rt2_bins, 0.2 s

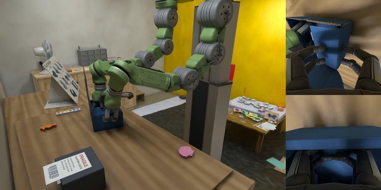R 549 -47 8, 2 0 -100, -99 10 -2, 0, tips 18 -7 126, 18 7 126, -18 7 126, -18 -6 126. L 560 97 85, 15 -52 -84, 9 85 -52, 39, tips 18 28 130, 18 -27 130, -18 -28 131, -18 27 131. Base. Camera 719 849 442, -39 -86 -34, -91 42 -2

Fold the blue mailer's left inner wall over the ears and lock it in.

0 128 128 128 128 128 128 255 128 128 128 128 128 128 128 128 128 128 128 128 132 127 123 163 100 136 177 128 128 128 128 128 128 128 128 128 128 128 128 128 128 128
